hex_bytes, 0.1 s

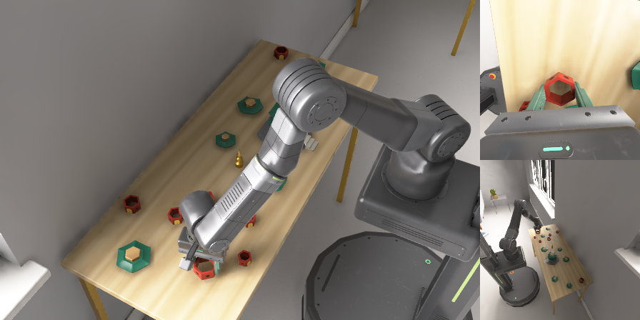R -85 1123 666, 0 100 0, -96 0 27, 52. Base. Camera 1852, 0 74 67, 100 0 0

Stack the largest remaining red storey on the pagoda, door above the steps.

70A7E57AD80080189D98C800800800
